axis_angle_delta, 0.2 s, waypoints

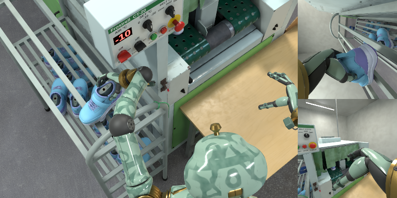R 409 -115 649, 33 75 -58, 94 -20 28, 81, tips 13 -10 103, 18 89 104, 3 90 105. L 447 390 439, -46 43 -78, -68 -73 0, 45, tips 14 -15 104, 17 -73 105, 3 -72 105. Camera -136 111 1623, 44 10 -89, 15 -99 -4

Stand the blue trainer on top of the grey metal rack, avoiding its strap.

right position: 0.0 0.0 0.0; rotation: 0.85 -0.41 -0.33 0.1
left position: 0.0 0.0 0.2; rotation: 0.77 0.62 0.13 0.2; gripper: 3.0; thumb: 0.0 -3.4 -1.2; index: 0.0 2.5 -0.4; middle: 0.0 1.4 -0.3
